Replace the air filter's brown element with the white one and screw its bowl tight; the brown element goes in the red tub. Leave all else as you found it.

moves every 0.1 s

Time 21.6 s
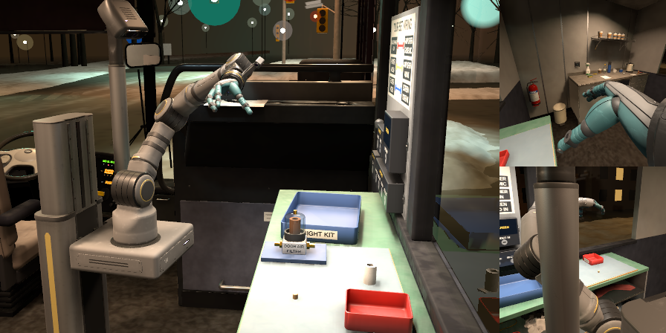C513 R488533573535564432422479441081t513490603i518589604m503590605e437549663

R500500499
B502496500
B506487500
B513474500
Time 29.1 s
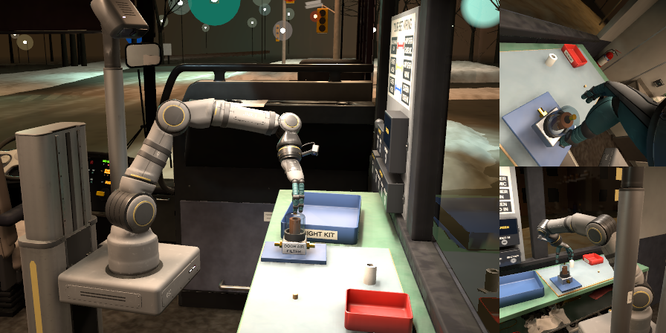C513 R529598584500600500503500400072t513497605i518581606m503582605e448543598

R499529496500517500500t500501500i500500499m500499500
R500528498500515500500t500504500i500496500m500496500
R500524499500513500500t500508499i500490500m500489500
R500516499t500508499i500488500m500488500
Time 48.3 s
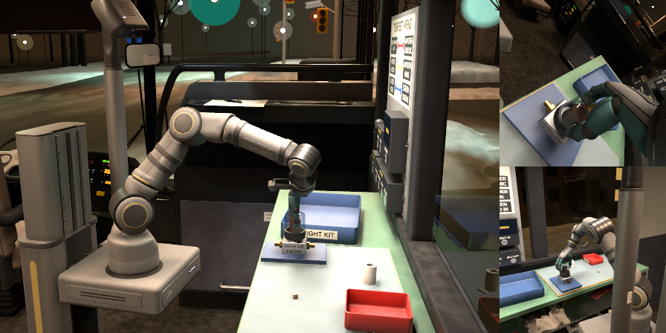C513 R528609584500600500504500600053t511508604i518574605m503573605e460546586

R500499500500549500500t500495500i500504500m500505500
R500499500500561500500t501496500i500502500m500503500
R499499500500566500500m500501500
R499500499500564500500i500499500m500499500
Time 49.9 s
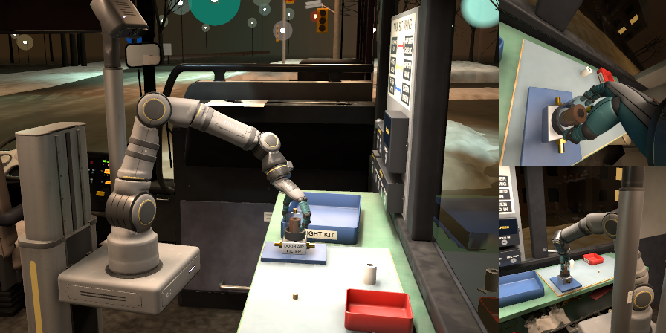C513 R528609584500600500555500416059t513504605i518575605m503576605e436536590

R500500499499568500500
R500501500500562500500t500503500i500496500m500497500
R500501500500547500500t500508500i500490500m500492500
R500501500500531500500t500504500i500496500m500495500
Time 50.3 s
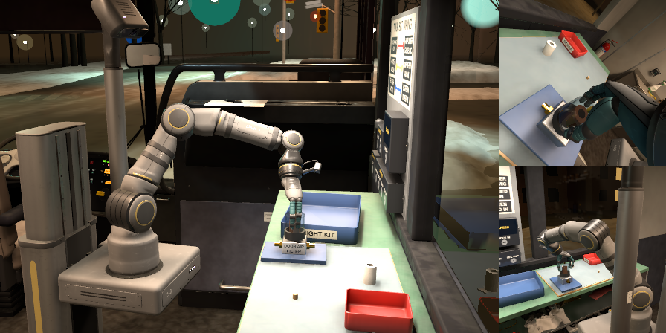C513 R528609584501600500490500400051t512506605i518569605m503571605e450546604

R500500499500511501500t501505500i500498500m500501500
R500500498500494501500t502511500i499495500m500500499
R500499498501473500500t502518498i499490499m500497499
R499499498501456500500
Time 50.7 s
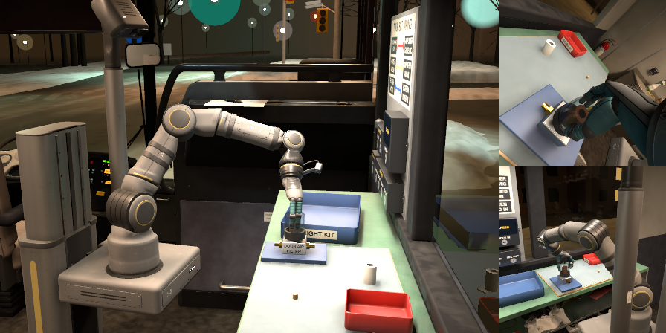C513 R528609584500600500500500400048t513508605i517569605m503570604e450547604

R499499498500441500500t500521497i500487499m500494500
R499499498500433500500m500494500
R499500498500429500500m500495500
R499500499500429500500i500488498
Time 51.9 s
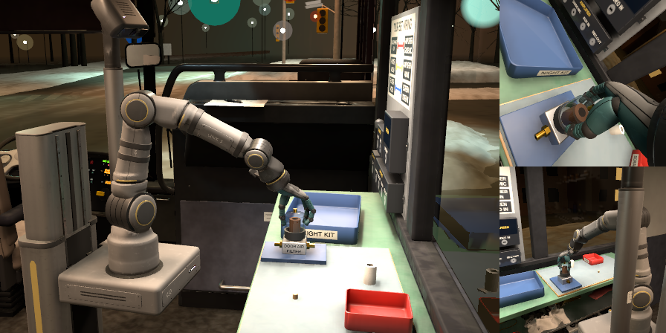C513 R528609584499600500597501526047t514510605i518570605m503570605e431534577

R500499498500449499500
R500499497501443499500t497517497m501492499
R500500497501437499500
R501500497501434499500
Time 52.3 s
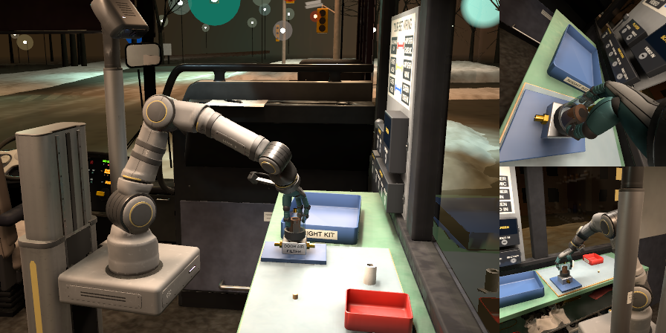C513 R527609584500600499555501584047t512510604i518570605m504571605e443538586

R501500497501435500500t499517498
R500500497501446501500t500508500i500493500m500496500
R500500497501461501500t500501500i500501500m500501500e534521500
R500500497501477500500t500499500i500502500
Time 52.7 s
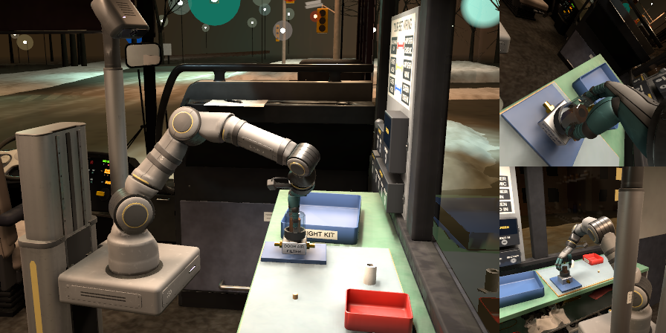C513 R528609584500600500498500600050t512509605i518571605m504572605e459546586

Ri500502500m500502500
R500500498500496500500t500498500i500502500m500502500
Rt500497500i500502500m500503500
Rt500495500i500504500m500504500
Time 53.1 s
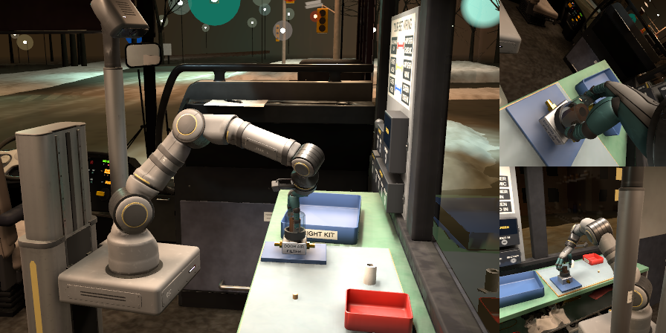C513 R528609583500600500492500600055t512507605i518574605m504575605e462548586

Ri499502500
R500499500500501500500i499500500m499500500
R500499500500506500500
R500499500500515500500i500499500m500498500
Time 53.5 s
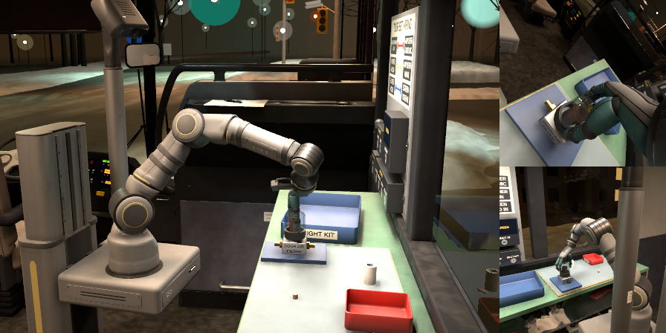C513 R528609584500600500494500600059t512504605i517575605m503576605e462548587

R500500500500531500500
R500500500500546500500
R499499500500559500500
R499499499500565499500e441473493
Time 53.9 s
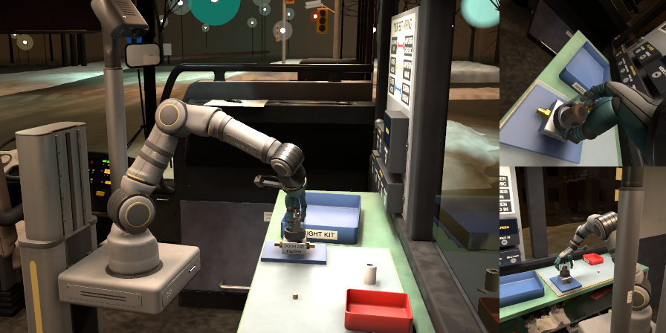C513 R528609584499600499539501592059t512504605i518575605m504575605e451541587

R499499499500563499500
R499500499500559500500
R500500499500553500500
R501500499500547499500
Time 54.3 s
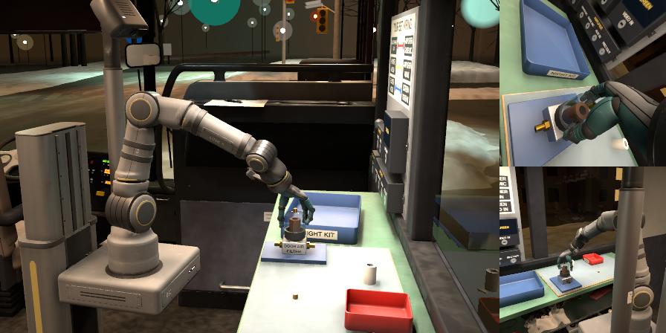C513 R527610584498600500593502538059t512504605i518576605m504575605e434534581

R502499500500542499500
R503498500500539499500
R503498501500540499500
R502499499499544499500
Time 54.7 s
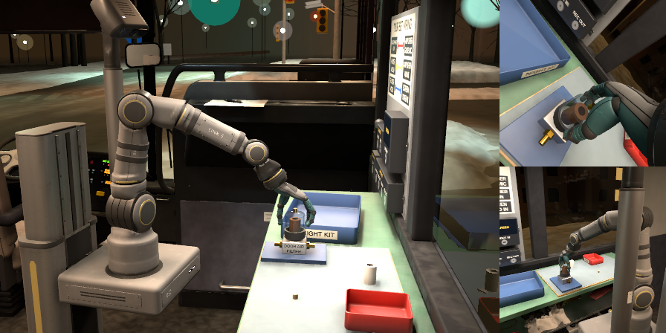C513 R527609584499600501600501498059t512504605i518575605m504575605e429534575

R502499499499547499500
R502499498499554499500
R502499498499561499500
R502499498499568499500e529516560
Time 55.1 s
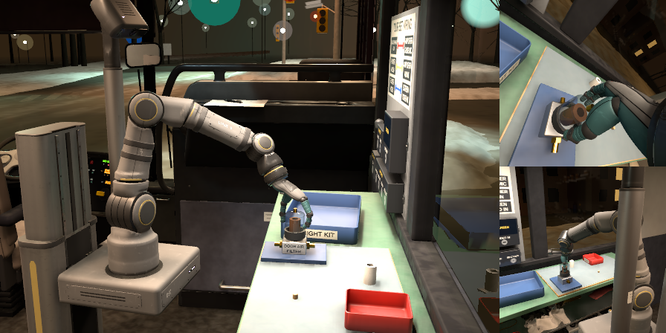C513 R528609584499600501581501442059t512504605i518575605m504575605e433535584

R501499499499571499500
R500500500499569500500
R500500500500565500500i500499500m500499500
R500501500500552500500t501505500i500493500m500493500
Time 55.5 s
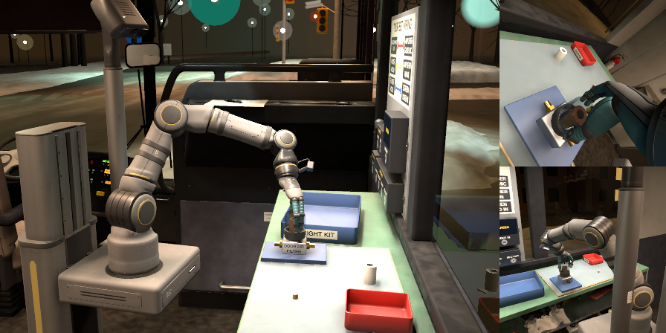C513 R528609583500600500515500401059t512503605i518575605m504575605e445544603

R500501500500537500500t501510500i500489500m500489500
R500501499500517501500t500510500i500495500m500495500
R500500498501499501500t501497500i501500500m500498500
R500500498501479500500t501505500i500496500
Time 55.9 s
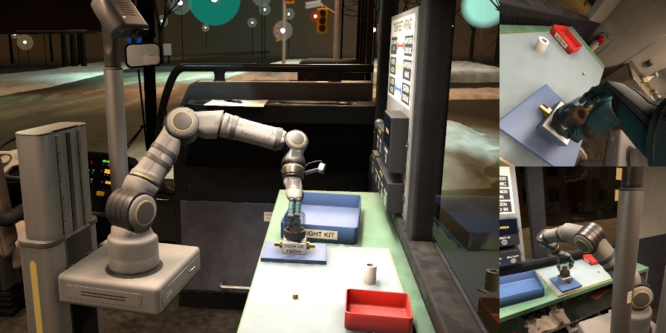C513 R528609584500600500487500401051t512505605i518569605m504568605e452549607

R500499499500460500500t502513499i499491499m500496499
R499499499500445500500t501521498i499487499m500494499
R499499499500435500500
R499500499500431500500t499521497i500487498m500493498
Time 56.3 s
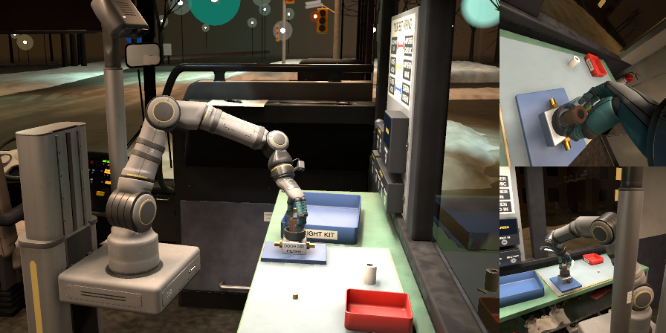C513 R528609584500600500547500412047t514507605i518567606m503567605e441540598

R499500499500429500500
R499500500500434500500m500494499
R498500499500441500500
R498500499500447500500
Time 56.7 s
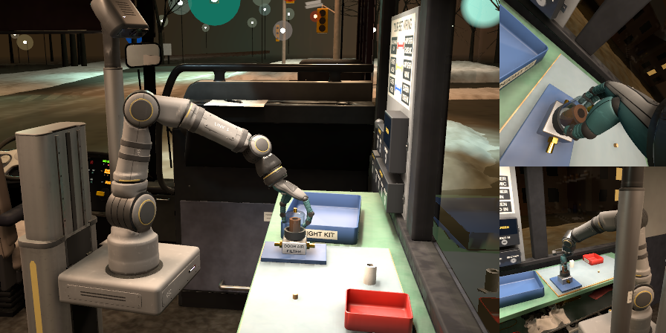C513 R528609584500600500595500468047t515509605i518568605m503568605e431534580

R498500498501453500500t497519498i499486498m501492499
R498500498501457500500
R498500497500460500500
R498500497500460500500
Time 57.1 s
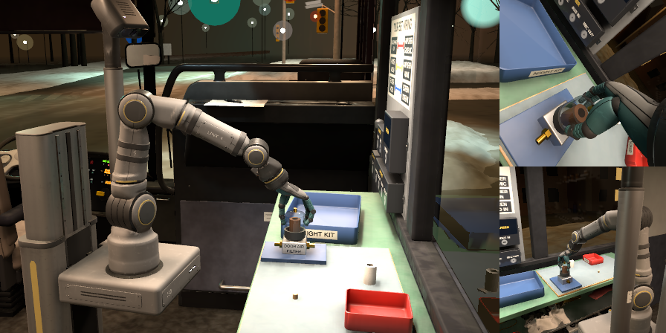C513 R528609584499600499598501518047t514510605i519569605m503569606e429533576

R499500497500456500500t497517498i499484498m501490498
R499500497501450500500
R500500497501444499500
R500500497501437499500e555521524
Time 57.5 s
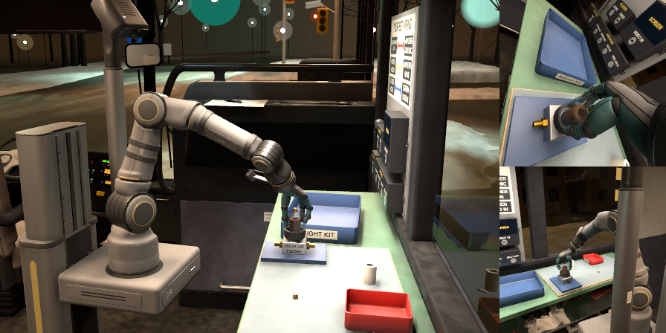C513 R528609584500600499572501569047t512510605i519569606m504569606e438535583

R500500497501434500500
R500500497501434501500
R500499497501443501500
R500497497501458501500t501518498
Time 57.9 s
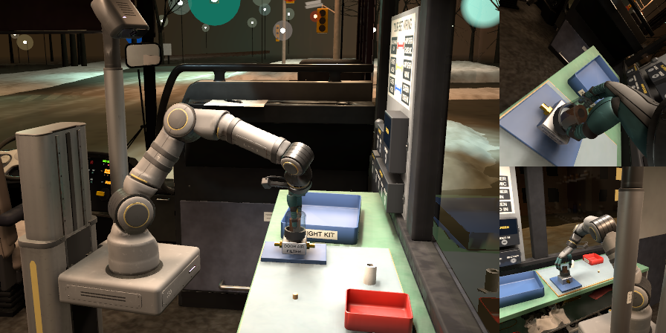C513 R528609584500600499515501599047t510509605i519568606m504569606e456544587

R499496497501474501500
Rt502518498
hold
R500499499500498500500t503519497i499487498m500491498
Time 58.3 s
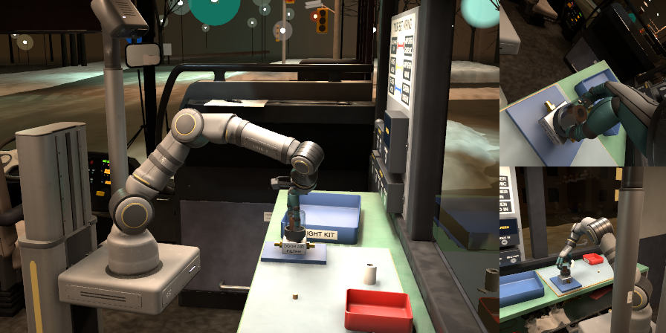C513 R527608583500600500493500600047t510508605i519567606m504568606e461547586

hold
hold
R500485499500508500500
R500471499500516500500e485489501
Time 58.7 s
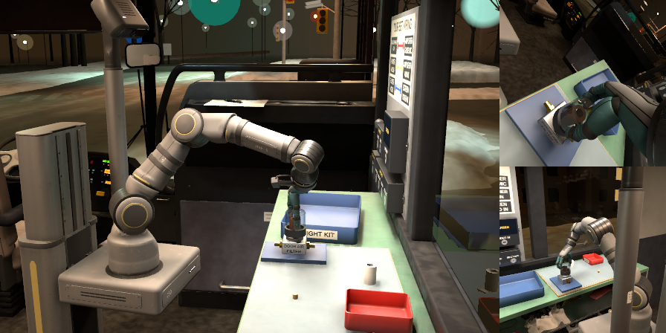C513 R528607583500600500493500600047t511507605i519567606m504567605e461547586

R500459498500524500500e476484500
R499458496500527500500e473483499
R499467493501528500500e473484497
R499479489501527500500
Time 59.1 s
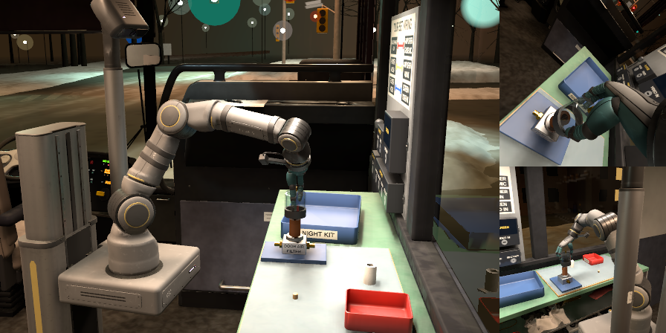C513 R528594583500600500523500597047t511507605i519567606m504567605e453542585

R499491487501525500500
R499498485500524500500t503520498i498487498
R498500481500530500500
R497500477499536500500
